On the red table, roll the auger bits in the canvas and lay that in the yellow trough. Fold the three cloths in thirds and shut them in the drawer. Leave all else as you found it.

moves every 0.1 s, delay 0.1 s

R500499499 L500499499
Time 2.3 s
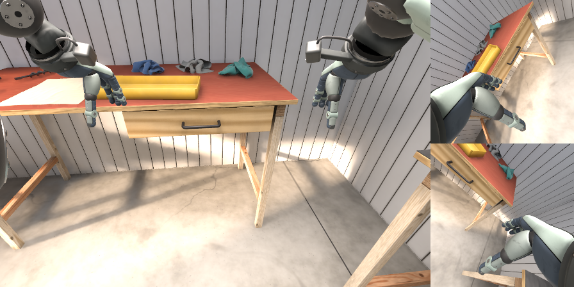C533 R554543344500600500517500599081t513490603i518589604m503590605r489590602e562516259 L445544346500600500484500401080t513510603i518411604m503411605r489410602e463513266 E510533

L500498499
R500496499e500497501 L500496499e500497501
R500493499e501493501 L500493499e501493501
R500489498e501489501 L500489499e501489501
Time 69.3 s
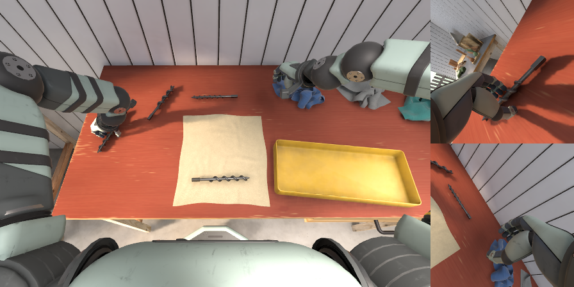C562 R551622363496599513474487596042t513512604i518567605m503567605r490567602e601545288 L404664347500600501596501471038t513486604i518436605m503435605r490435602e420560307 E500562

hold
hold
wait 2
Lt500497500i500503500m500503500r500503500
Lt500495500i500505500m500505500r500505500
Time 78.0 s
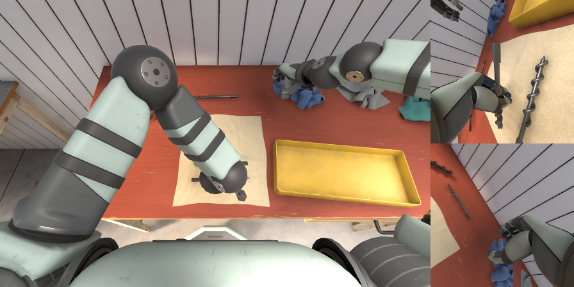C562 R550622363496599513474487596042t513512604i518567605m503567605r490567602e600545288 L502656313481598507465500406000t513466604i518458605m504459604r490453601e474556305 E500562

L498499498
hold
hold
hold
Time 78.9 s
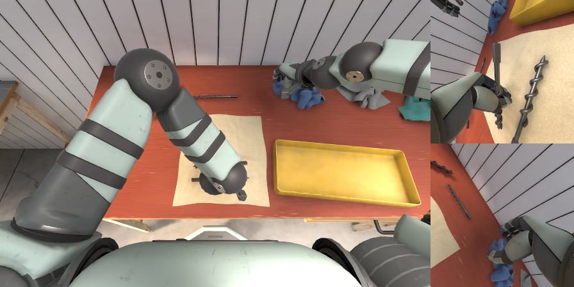C562 R550622363496599513474487596042t513512604i518567605m503567605r490567602e600545288 L502659312484599505470500404000t513466603i518458605m504459604r490453601e474559306 E500562

L500509498499494495500r500501500
L500507498499495496500
L500504498499496497500r500499501
L499501499500498498500
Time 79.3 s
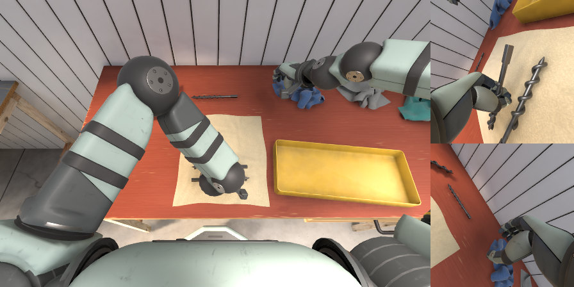C562 R550622363496599513474487596042t513512604i518567605m503567605r490567602e600545288 L503663312490599502478500402000t513466603i518458605m504459604r490454601e473562306 E500562

L499500499
hold
Lr500501500
Lt500496499i500503499
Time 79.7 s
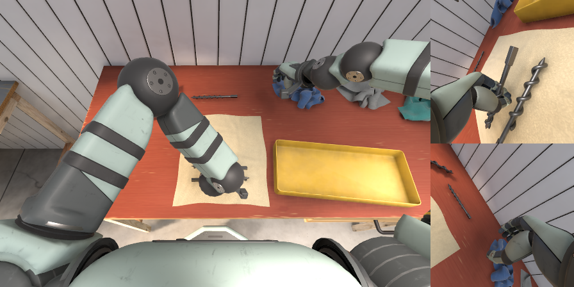C562 R550622363496599513474487596042t513512604i518567605m503567605r490567602e600545288 L503663312491600502479500402000t513466603i518458605m504459604r490454602e473563307 E500562

Lt500499500i500501500r500500499
Lt500501500i500499500m500499500r500499500
Lr500498500
Lt500501500i500499500m500498500
Lt500501500i500499500m500498500r500498500
Lt500503500i500497500m500496500r500496500
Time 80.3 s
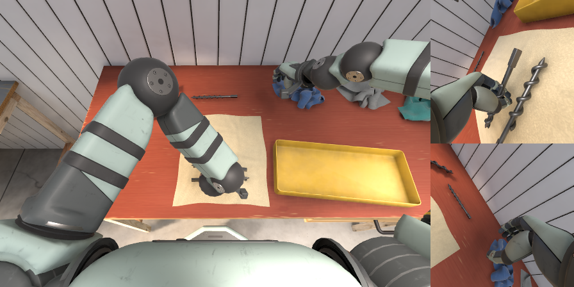C562 R550622363496599513474487596042t513512604i518567605m503567605r490567602e600545288 L503663312491600502479500402000t513467604i518456605m504458603r490452602e473563307 E500562

Lt500509500i500490500m500491501r500493500
Lt500514500i500485499m500487501r500490500
Lt500514500i500486500m500486501r500491500
Lt500510500i500492500m500488500r500495500
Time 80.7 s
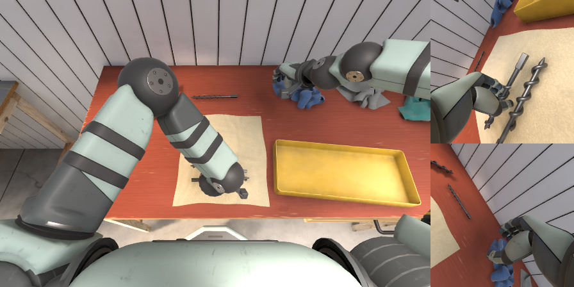C562 R550622363496599513474487596042t513512604i518567605m503567605r490567602e600545288 L503663312491600502479500402019t513478604i518445604m504447605r490443602e473563307 E500562

Lm500494501
Lt500501501i500500501m500499501
Lt500499501
Lm500502500
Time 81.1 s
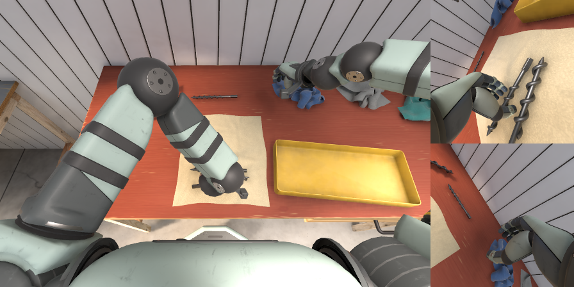C562 R550622363496599513474487596042t513512604i518567605m503567605r490567602e600545288 L503663312491600502479500402032t513484604i518440605m503439606r490440602e473563307 E500562

hold
Lt500499500
L499498499t500498500
L498489499500499499500
L497478500500498498500
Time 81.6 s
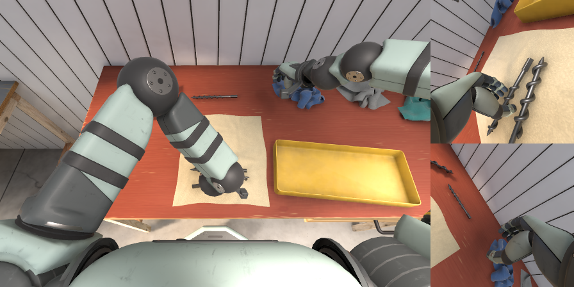C562 R550622363496599513474487596042t513512604i518567605m503567605r490567602e600545288 L502662312491600502480500402029t513482605i518440606m504440605r490440602e473561307 E500562

L493468505500495497500
L488465513500492497500
L481474523500487497500e469481504
L476487531500484498500
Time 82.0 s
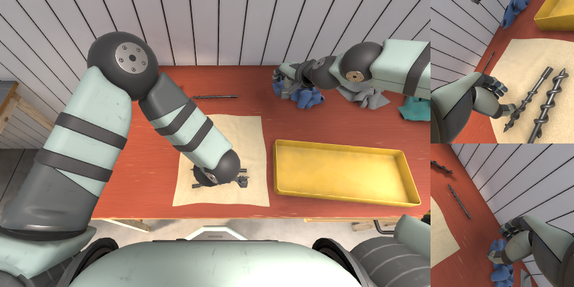C562 R550622363496599513474487596042t513512604i518567605m503567605r490567602e600545288 L498649318495600501491501400028t513481605i518440606m504440605r490440602e464551307 E500562

L473496535500482498500
L473499536501482499500
L474499535501482499500
L475499535501482499500
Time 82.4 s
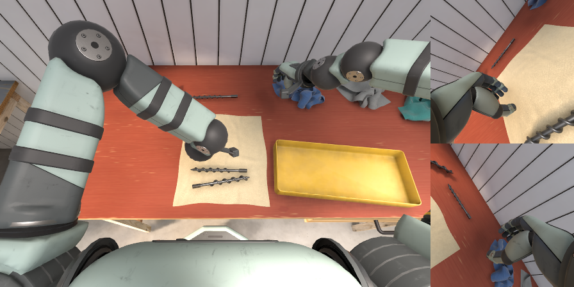C562 R551622363496599513474487596042t513512604i518567605m503567605r490567602e601545287 L488648332497600501517501401028t513481605i518440606m504440605r490440602e455550309 E500562

L474499535501482499500
L474499535501482499500
L473499536501482498500e486509503
L474498536501482498500e488510503
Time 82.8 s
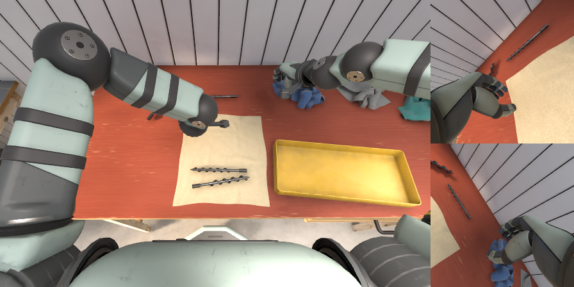C562 R551622363496599513474487596042t513512604i518567605m503567605r490567602e601545287 L477648347499600501542502409028t513481605i518440606m504440605r490440602e448552310 E500562

L474498535501482498500
L474498535501482499500
L474499535501482499500
L475499535501483499500
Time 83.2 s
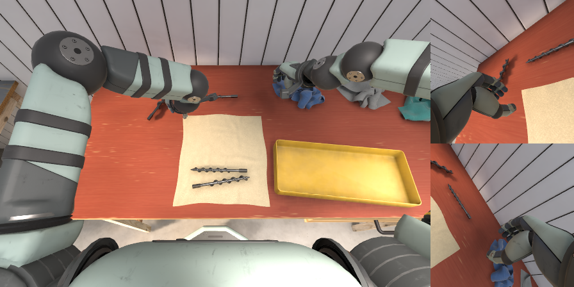C562 R551622363496599513474487596042t513512604i518567605m503567605r490567602e601545287 L467648363500600502564501423028t513481605i518440606m504440605r490440602e447556311 E500562

L475499535501483499500
L474499535501482499500
L475499532501483499500
L477499529501485499500
